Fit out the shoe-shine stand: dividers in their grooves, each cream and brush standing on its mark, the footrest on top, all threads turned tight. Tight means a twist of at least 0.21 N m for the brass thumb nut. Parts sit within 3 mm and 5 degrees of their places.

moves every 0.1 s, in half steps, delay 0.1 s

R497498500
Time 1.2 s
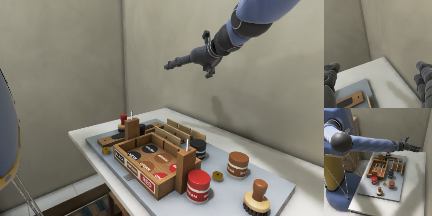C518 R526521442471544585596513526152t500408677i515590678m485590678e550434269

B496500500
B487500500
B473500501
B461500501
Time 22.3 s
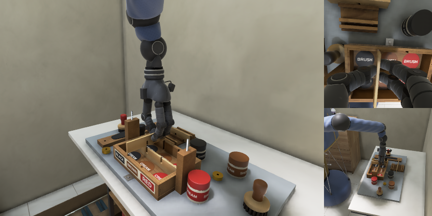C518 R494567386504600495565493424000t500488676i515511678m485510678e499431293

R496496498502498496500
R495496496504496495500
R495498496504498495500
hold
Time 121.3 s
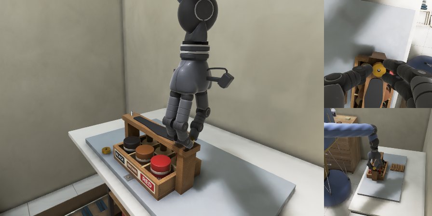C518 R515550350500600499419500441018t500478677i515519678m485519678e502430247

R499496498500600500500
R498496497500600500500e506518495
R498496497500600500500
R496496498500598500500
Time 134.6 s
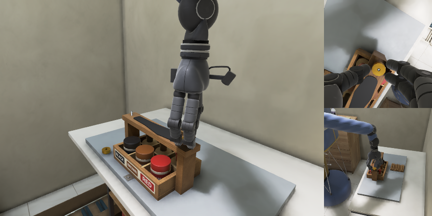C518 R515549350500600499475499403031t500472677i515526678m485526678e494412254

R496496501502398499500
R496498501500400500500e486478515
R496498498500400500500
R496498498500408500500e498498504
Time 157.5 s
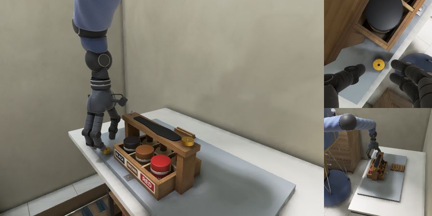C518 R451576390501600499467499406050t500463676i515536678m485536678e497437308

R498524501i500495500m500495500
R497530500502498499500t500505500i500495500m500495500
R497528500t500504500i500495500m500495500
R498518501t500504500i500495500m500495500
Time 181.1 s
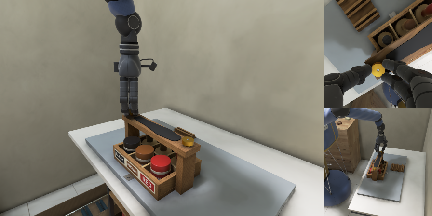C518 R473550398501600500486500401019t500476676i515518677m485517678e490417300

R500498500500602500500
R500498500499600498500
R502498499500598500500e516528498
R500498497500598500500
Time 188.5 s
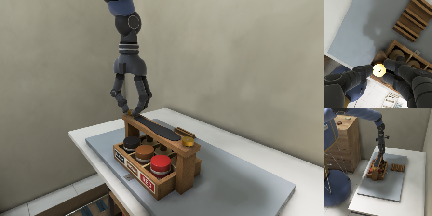C518 R473550398501600500586500449019t500479676i515520677m485521678e486411301

R499498498500600500500
R499498498500600500500
R499498498500598500500e519530499
R498498497498600501500
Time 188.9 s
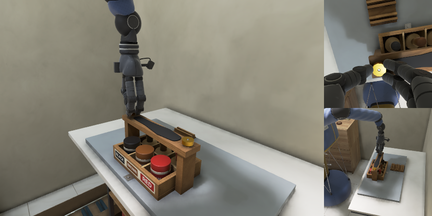C518 R473550398501600500530500405019t500479676i515520677m485520677e491418299

R498498497498602501500
R498500497499600498500e514530499
R498498497499592498500
R498498497500590500500e507516502
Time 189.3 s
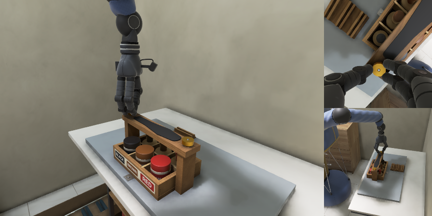C518 R473550398501600500459500409019t500478676i515520677m485520677e494424299

R498500497500592500500e506510501
R498500497498596501500
R498500497498598501500e513528501
R496500495500600500500
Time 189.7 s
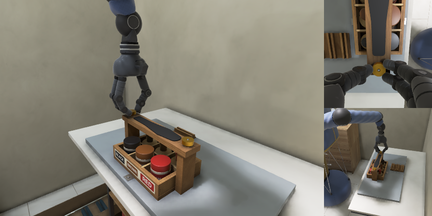C518 R474550398501600499410500455019t500478676i515520677m485520677e496427298

R495500496500600500500e513528498
R495498496498600501500
R495498496498600501500
R495500496500598500500e512528496
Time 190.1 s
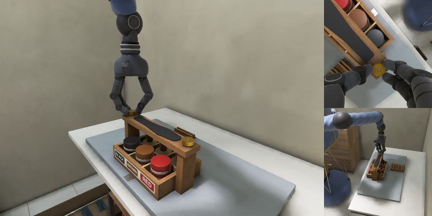C518 R474550398500600499404501527019t500479676i515520677m485520677e499432297

R495498496500600500500
R494498499500598500500
R494498499500598500500e510526500
R494498499500598500500
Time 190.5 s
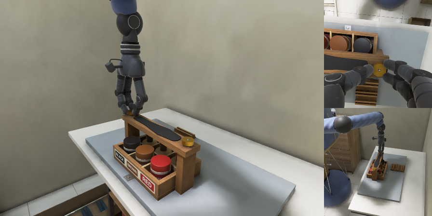C518 R474550397500600499446501584019t500479676i515520677m485521677e501437296

R496498501500598500500e509524498
R496498501500600500500
R497498502500602500500e509524498
R497498502500594500500e502504499
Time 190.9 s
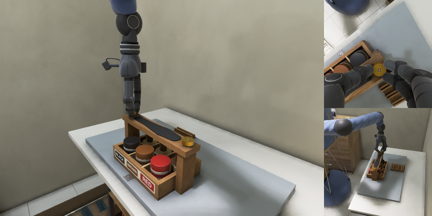C518 R473550397500600499516501599019t500479676i515520677m485521677e502442296

R497496502500580500500e487464502
R498496501500556500500e481450501
R498496501500528500500
hold
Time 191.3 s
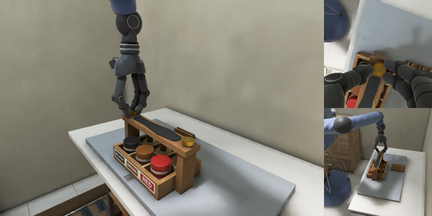C518 R473550397500600499562501579019t500479676i515520677m485520677e500435297

hold
hold
R497498502t500506498i500496499m500496499e496488501
Rt500501500i500499500m500499500e491478504
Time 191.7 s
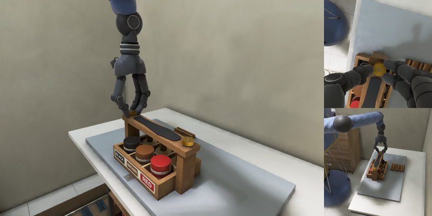C518 R473550397499600499563501578019t500479676i515520677m485520677e499434297

R495496504t500499500i500501500m500501500e491478504
R497496502502494499500t500498500i500503500m500503500e491482502
R498496501502472499500t500497500i500504500m500504500e492482499
R497494500502446499500
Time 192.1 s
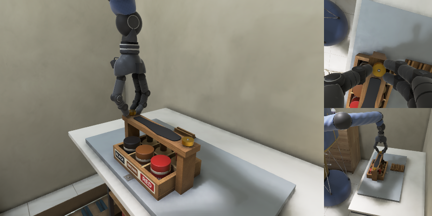C518 R473550398500600499560500580024t500476677i515522678m485523678e497429297

R500494500500422500500m500501500e493482500
R499496498500408500500t500498500
R499498498500408500500i500501500m500501500
R499498498500410500500
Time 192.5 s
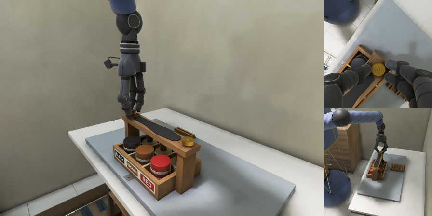C518 R473550397500600500506500600028t500474677i515525678m485525678e495425297

R500496500499412498500t500499500i500501500
R498498501499408498500
R498498501500402500500
R498498501500400500500e486478505
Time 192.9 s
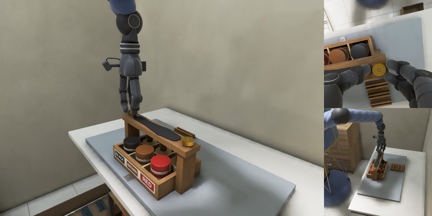C518 R473550397500600499442501581030t500473677i515526678m485526678e493421298

R498496501500400500500
R497496500499396498500e479470513
R498498501499398498500
R497498502500398500500e480472510
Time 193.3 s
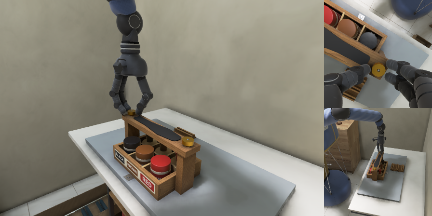C518 R474550397501600499402501520030t500473677i515526678m485526678e489414301

R497498502500398500500
R496496501500398500500e478472511
R496498501500400500500
R497496502500398500500e477474509
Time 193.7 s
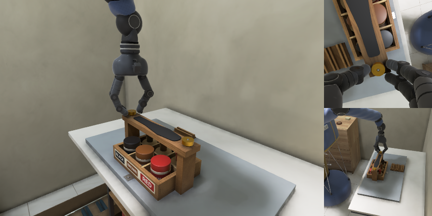C518 R473550398501600499414500448030t500473677i515526678m485526678e484408303

R496496501500398500500
R496496501500398500500e474472512
R497496500500398500500
R497498500500398500500
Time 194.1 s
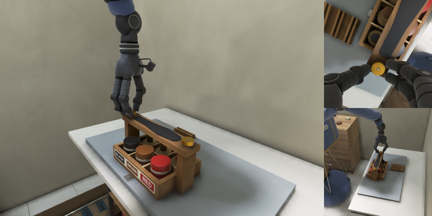C518 R473549398501600499473499404030t500473677i515526678m485526678e478401305

R496498501500398500500e473474515
R496496501500398500500
R496494501500400500500
R497498500500398500500e470476517
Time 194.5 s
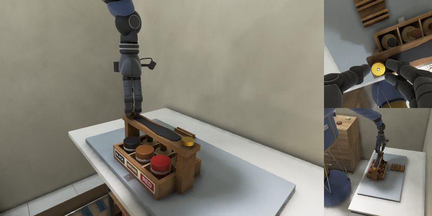C518 R473549398501600499546499411030t500473677i515526678m485526678e471395308

R497498500502398499500
R496496501502402499500
R496498501500416500500e512512496
R497500500500436500500e541534485
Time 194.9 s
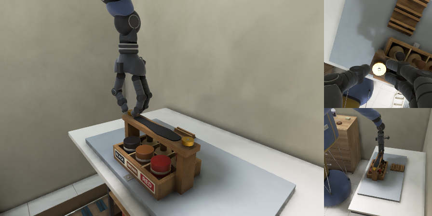C518 R473549398501600500593499464030t500473677i515526678m485526678e467392310

R499502498500466500500
R500500500500488500500
hold
R496496501
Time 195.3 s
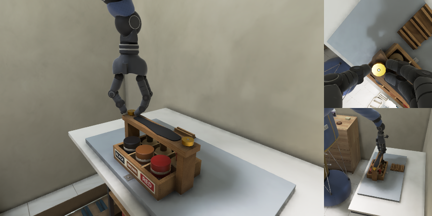C518 R473550398500600500599500486030t500473677i515526678m485526678e471395308

hold
Rt500502500i500499500m500499500
Rt500505500i500495500m500496500e513514498
R499498498t500505500e520520493
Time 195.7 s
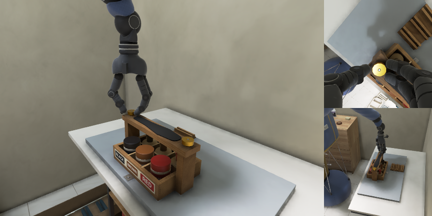C518 R473550398500600500599500485029t500474677i515525678m485525678e471395308

Rt500505500i500495500m500496500e523522491
Rt500502500i500495500m500496500e522522493
Rt500500499i500501500m500496500e521522495
R497498500i500501500m500500501e519522496
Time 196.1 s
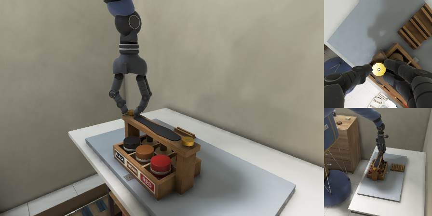C518 R473550398500600500599500485021t500477677i515521678m485521678e475399306

Rt500506498i500496498m500499499e515518497
Rt500510497i500492498m500496498
R497498500500518500500i500493498m500495498
R498496501500544500500t500508498
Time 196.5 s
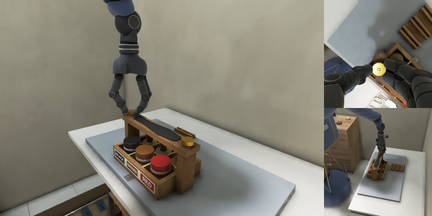C518 R473550398500600500599500484019t500478676i515521678m485520678e477401304

R498498501500570500500t500508498i500493498m500495499
R500498500500590500500t500509498
R500498500500602500500t500511496i500492497m500494498e526534495
R500500500500602500500t500512495i500491497
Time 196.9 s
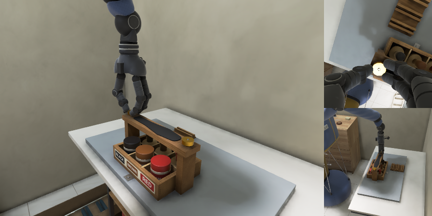C518 R473550398500600500576500435019t500478677i515520678m485519678e483406302

R498498501499602498500t500513495
R499500498499604498500m500494498e523534498
R499500498500604500500
R500498497500602500500e521532495
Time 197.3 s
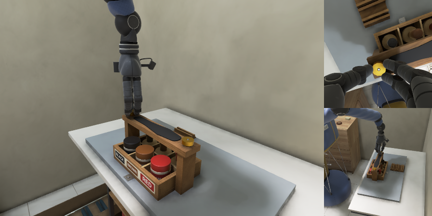C518 R473550398501600500510500400018t500478676i515520678m485519677e488413301

R500500497500602500500
R499500496499602498500
R499500496498602501500e519532499
R499500496498600501500
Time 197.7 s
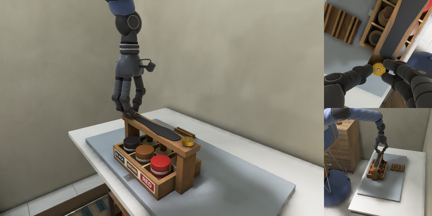C518 R473550398501600500439501420018t500478676i515519678m485518677e492419299

R499500496498600501500
R498500494499600498500e516532498
R496500495499598498500
R496500495500598500500e515528497
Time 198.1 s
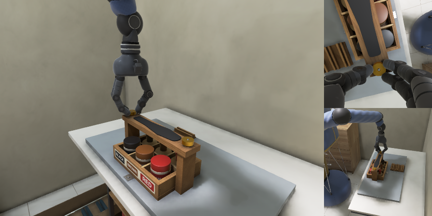C518 R474550398501600499402501482018t500479676i515519678m485519677e495425298

R496500495498598501500
R496500495498598501500
R495500496498598501500e515530497
R495498496500598500500
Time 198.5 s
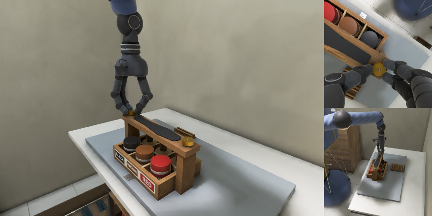C518 R474550398500600499414501551018t500479676i515520678m485519678e498431297

R493498498500598500500e512526496
R493500498500598500500
R493498500500598500500
R493498500500596500500e510526497
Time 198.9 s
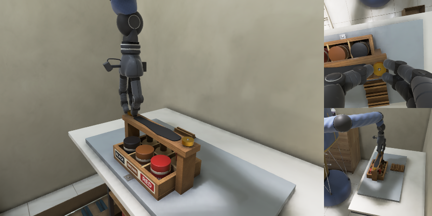C518 R474550397500600499470501595018t500480676i515520678m485520678e500436296

R493498500500598500500
R494498502500598500500e507522500
R495498504501586502500e496490501
R495496504500570500500e487464502
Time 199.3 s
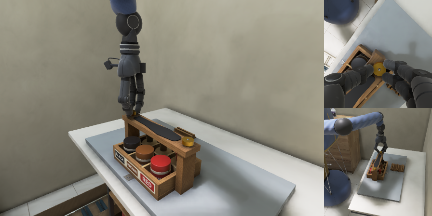C518 R473550397500600500539500592018t500479676i515520678m485519678e501437296

R495496504500544500500
Re497494500
R497498502
hold
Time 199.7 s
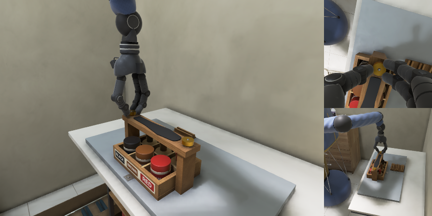C518 R473550397500600499562501578018t500479676i515520678m485519678e499434296

Rt500510496i500492497m500495498
Rt500504498i500497499m500498499e500498500
R497496500t500499500i500501500m500501500e494486499
R497496500t500498500i500502500m500502500e493480498
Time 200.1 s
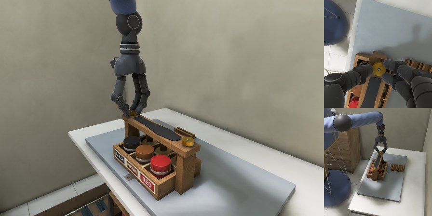C518 R473550397500600500562501579020t500478676i515521678m485520678e499432296

Rt500497500i500503500m500503500e491480502
R498496501500478500500t500496500i500504500m500504500
R498494501500450500500e493484500
R498494501502426499500
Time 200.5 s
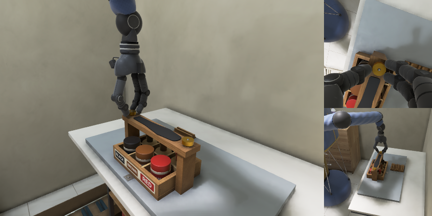C518 R473550397500600500547501588028t500474676i515525678m485524678e497428297

R497496500500410500500t500499500m500502500e488476504
R499500498500404500500t500499500e494490505
R500498500499408498500
R497498500499410498500
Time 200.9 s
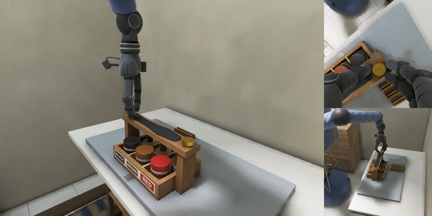C518 R473550397500600499482501598030t500473676i515526678m485526678e495424297

R497496502500408500500
R498498501500402500500e488480507
R500498500500400500500
R497496500500400500500e483474510
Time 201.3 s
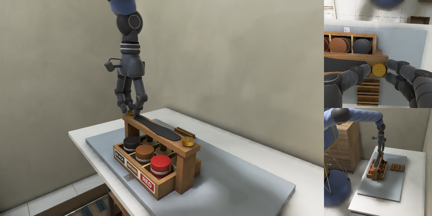C518 R473549397500600499422501563030t500473676i515526678m485526678e492419299

R497498500500402500500
R497498502500402500500e481474511
R497498502500400500500
R497496502500398497500e478472511
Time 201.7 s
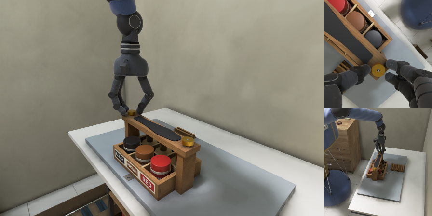C518 R473550397500600499400500495030t500473676i515526678m485526678e487413301

R497496502502400499500
R496500501500410500500e492492506
R497500500500424500500e513520498
R497502500500452500500e524532495
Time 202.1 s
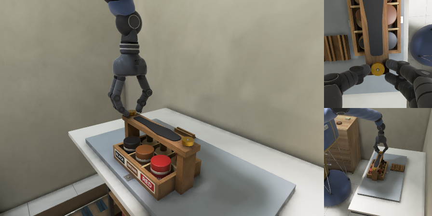C518 R473550398501600499424500435030t500473676i515526678m485526678e486411302

R500504500500480500500
hold
hold
hold
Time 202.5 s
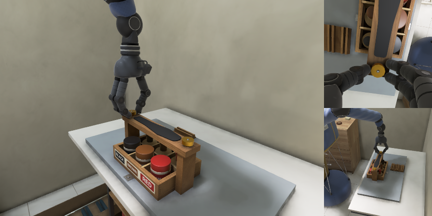C518 R473551398501600499430500428030t500473676i515525678m485526678e488413301

hold
R497498502t500504500i500495500m500496500
R496496505
Rt500504500i500495500m500496500
Rt500499500i500495500m500496500
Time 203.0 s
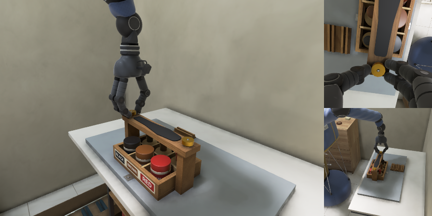C518 R473550398501600499430500429024t500475677i515522678m485523678e487413302

Ri500499500m500496500
Rm500496501
Ri500501499m500496500
Rm500495500
Rt500507498i500493498m500495498
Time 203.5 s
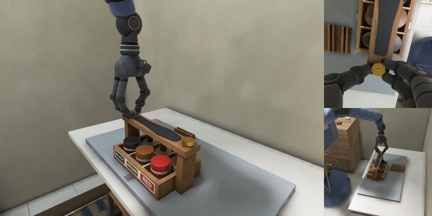C518 R473550398501600499430500429023t500474677i515522678m485518679e487413302

R498498501499502498500t500513496i500488497m500491496
R498498501499514498500i500489497
R498498501502532499500t500513496i500489497m500490496
R499498498502548499500t500513495i500489496m500489496
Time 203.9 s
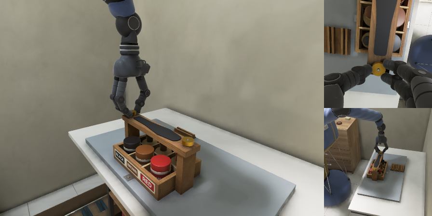C518 R473551398501600499422500437019t500477676i515519678m485517678e488414302

R499498498500560500500t500515494i500487495m500488495
R499498498500564500500t500512495i500490496m500490496e514524495
R499498498500566500500t500514495i500489496m500489496
R498498497500566500500t500516494i500487496m500487495
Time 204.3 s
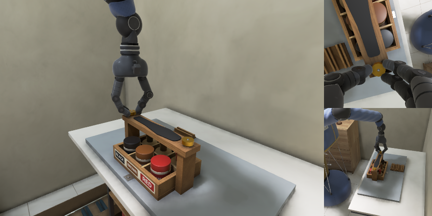C518 R473551398501600499403501477018t500477676i515518677m485518678e491418300

R498498497500564500500t500518493i500486495m500485494e514522495
R497498500500554500500i500488496m500483494
R497498500500542500500
R497498500500526500500
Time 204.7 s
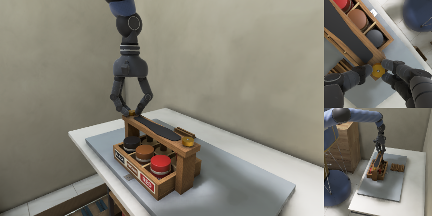C518 R473551397500600499401500516018t500477676i515516677m485519678e493422299

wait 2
Rt500514495i500492497m500487495
Rt500505498i500497499m500495498
Rt500499500i500501500m500501500
Rt500498500i500502500m500502500
Rt500497500i500503500m500503500
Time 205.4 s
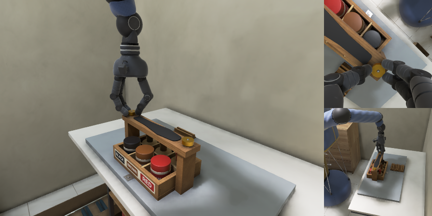C518 R473551397500600499402500520022t500475676i515518677m485521678e493422299

Rt500496500i500504500m500504500
Rt500487500i500517500m500515499
Rt500478500i500521500m500520499
Rt500480500m500516500
